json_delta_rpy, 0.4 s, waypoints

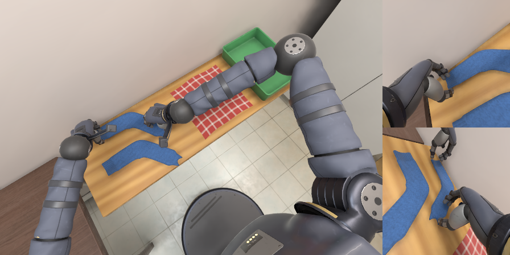R 563 -74 52, 0 0 -100, 90 43 0, 42, tips 15 18 124, 24 75 125, 6 76 125, -10 40 66, -21 39 60. L 688 117 53, 0 0 -100, -98 20 0, 33, tips 15 -23 124, 24 -71 125, 6 -71 126, -10 -40 66, -21 -39 60. Base. Camera 283 5 751, 26 -23 -94, -68 -73 -1

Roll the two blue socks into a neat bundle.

{"right": {"position": {"x": -1.2, "y": -2.3, "z": -17.9}, "rotation": {"roll": 0.0, "pitch": 0.0, "yaw": -0.5}, "thumb": {"thumb_x": -0.1, "thumb_y": 0.1, "thumb_z": 0.0}, "index": {"index_x": 0.1, "index_y": 0.7, "index_z": 0.1}, "middle": {"middle_x": 0.0, "middle_y": 0.3, "middle_z": 0.2}, "ring": {"ring_x": 0.0, "ring_y": 0.1, "ring_z": 0.3}, "little": {"little_x": 0.1, "little_y": 0.0, "little_z": -0.7}}, "left": {"position": {"x": 17.8, "y": -1.6, "z": -18.5}, "rotation": {"roll": 0.0, "pitch": 0.0, "yaw": -0.5}, "thumb": {"thumb_x": 0.1, "thumb_y": 0.1, "thumb_z": 0.0}, "index": {"index_x": 0.0, "index_y": -0.2, "index_z": 0.0}, "middle": {"middle_x": -0.2, "middle_y": 0.0, "middle_z": 0.2}, "ring": {"ring_x": 0.0, "ring_y": 0.0, "ring_z": -0.2}, "little": {"little_x": 0.2, "little_y": 0.0, "little_z": 0.1}}}
